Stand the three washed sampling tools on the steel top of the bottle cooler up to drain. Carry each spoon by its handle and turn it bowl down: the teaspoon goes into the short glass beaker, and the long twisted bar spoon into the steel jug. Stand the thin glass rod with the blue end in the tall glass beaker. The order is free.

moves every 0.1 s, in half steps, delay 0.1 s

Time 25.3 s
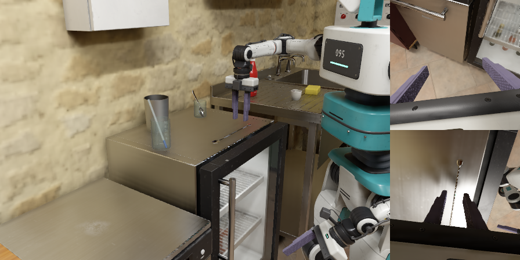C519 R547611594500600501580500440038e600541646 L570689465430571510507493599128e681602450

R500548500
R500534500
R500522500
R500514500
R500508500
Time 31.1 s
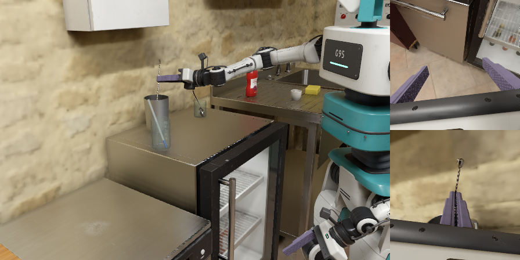C519 R461571613410510543543539581003e578553633 L570689465430571510507493599128e682602450

R500506500500500500540
R500502500499500498540
R500500500499500498540
R500498500500500500540
R500498500500500500529
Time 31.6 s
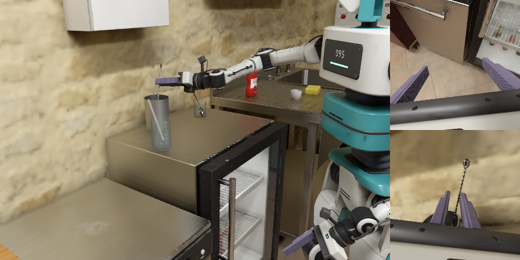C519 R461573613410511543543539581046e578554633 L570689465430571510507493599128e682602450

hold
hold
hold
hold
R521498491
R543492480
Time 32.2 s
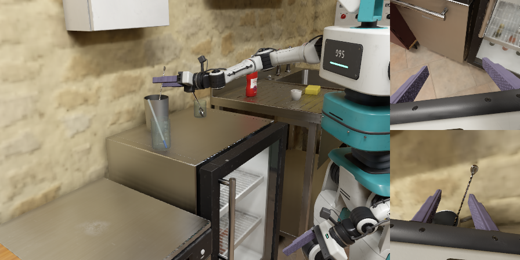C519 R462573612410511543543539581064e578554633 L570689465430571510507493599128e682602450

R565484469
R579476464
R580474462
R573476466
R555480473
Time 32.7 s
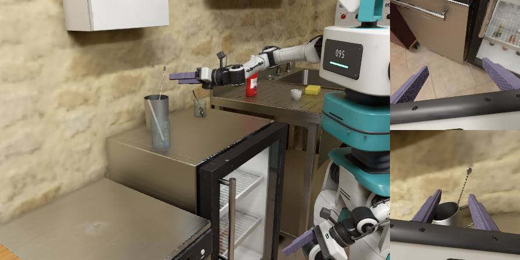C519 R481567603410511542543539581064e583552637 L570689465430571510507492599128e682602450

R537486482
R519492492
hold
hold
hold
